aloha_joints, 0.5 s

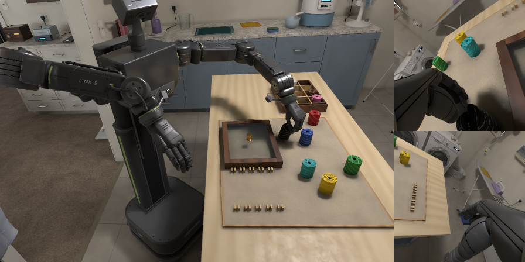R joints -23 128 28 118 91 -49 55, 501 -266 270, 0 0 -100, 100 0 0, 81, tips 13 -10 103, 18 89 104, 3 90 105, -11 90 102, -24 88 86. L joints 78 59 -88 89 74 -45 17, 602 294 76, 0 0 -100, -95 31 0, 0, tips 15 -35 100, 21 -47 106, 5 -43 103, -8 -34 49, -18 -34 44. Torso joints 732. Base. Camera 903 -593 723, -56 58 -59, 75 66 -7
[1.367, 1.024, -1.543, 1.548, 1.286, -0.791, 0.301, 0.00, 0.015, -0.035, 0.100, 0.021, -0.047, 0.106, 0.005, -0.043, 0.103, -0.008, -0.034, 0.049, -0.018, -0.034, 0.044, -0.398, 2.236, 0.492, 2.053, 1.584, -0.859, 0.965, 1.00, 0.013, -0.010, 0.103, 0.018, 0.089, 0.104, 0.003, 0.090, 0.105, -0.011, 0.090, 0.102, -0.024, 0.088, 0.086, 0.732, 0.000, 0.000, 0.000]

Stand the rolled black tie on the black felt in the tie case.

[1.360, 1.028, -1.545, 1.548, 1.285, -0.787, 0.301, 0.90, 0.012, 0.012, 0.101, 0.020, -0.074, 0.105, 0.006, -0.074, 0.105, -0.008, -0.034, 0.054, -0.018, -0.033, 0.048, -0.400, 2.240, 0.494, 2.051, 1.585, -0.859, 0.967, 1.00, 0.013, -0.010, 0.103, 0.018, 0.089, 0.104, 0.003, 0.090, 0.105, -0.011, 0.090, 0.102, -0.024, 0.088, 0.086, 0.732, 0.000, 0.000, 0.000]
